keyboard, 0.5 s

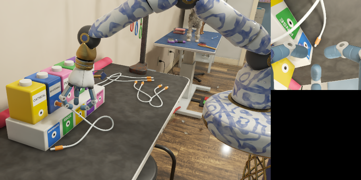R -178 434 805, -18 98 -7, 25 -3 -97, 30, tips 0 -23 133, 20 12 132, -20 12 133. Base. Camera 582, 3 40 92, 100 -7 0

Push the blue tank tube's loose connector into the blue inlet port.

> a8 f75 s17 q7 l2
